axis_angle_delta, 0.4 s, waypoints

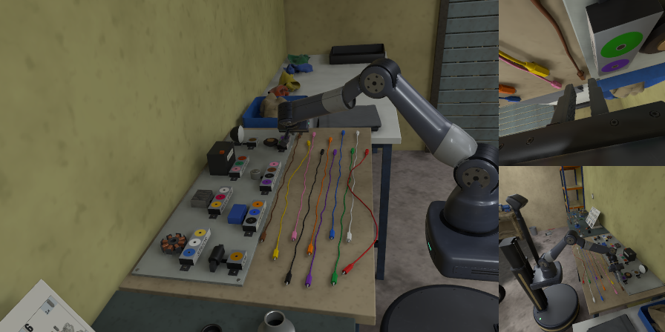R 616 -365 44, 1 -76 -64, 100 0 0, 21. Base. Camera 372 1089 684, 26 -85 -46, -96 -24 -11

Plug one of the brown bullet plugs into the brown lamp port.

position: -0.6 -4.3 -2.0; rotation: -0.77 -0.23 -0.60 0.9
base: 0.0 0.0 0.0
